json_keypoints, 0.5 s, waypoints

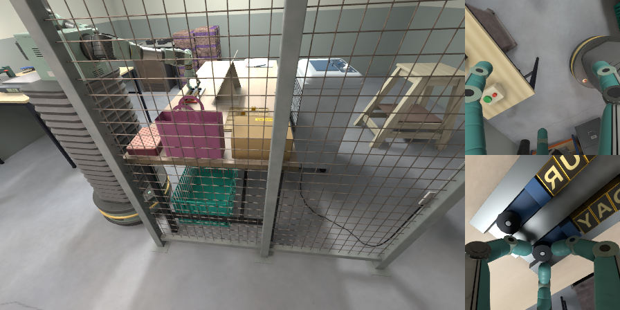R 575 -413 28, 0 0 -100, -34 94 0, 29, tips 0 -24 133, 20 10 133, -17 13 133. L 468 413 270, 0 0 -100, 0 -100 0, 142, tips 0 82 147, 71 -41 147, -71 -41 147. Base. Camera -898 -1015 579, 76 16 -63, 17 -98 -5
{"right": {"points": [574.5, -413.2, 148.4, 583.2, -436.4, 28.4, 566.2, -390.0, 28.4], "thumb": [0.0, -23.8, 132.9], "index": [19.7, 10.4, 132.9], "middle": [-17.4, 13.5, 133.2]}, "left": {"points": [468.4, 413.0, 389.8, 467.7, 332.3, 269.6, 468.1, 494.4, 270.0], "thumb": [0.0, 82.0, 146.6], "index": [71.1, -41.1, 146.5], "middle": [-71.1, -41.0, 146.5]}, "base": [0.0, 0.0, 0.000]}

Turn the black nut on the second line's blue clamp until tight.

{"right": {"points": [573.8, -413.3, 161.8, 583.5, -438.8, 41.9, 564.9, -387.8, 41.8], "thumb": [0.0, -26.0, 132.8], "index": [21.6, 12.4, 132.9], "middle": [-21.5, 13.5, 133.2]}, "left": {"points": [468.2, 413.0, 389.9, 467.6, 332.2, 269.8, 468.0, 494.3, 270.1]}, "base": [-0.1, 0.0, 0.000]}
